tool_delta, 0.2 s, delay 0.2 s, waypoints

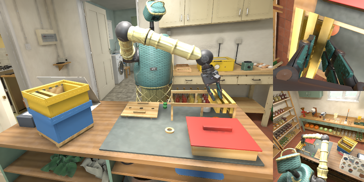R 432 347 802, 34 94 -7, -92 34 19, 28. Base. Camera 497, -2 34 94, 100 7 0

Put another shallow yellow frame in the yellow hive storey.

R500504504499501501500 B500500500
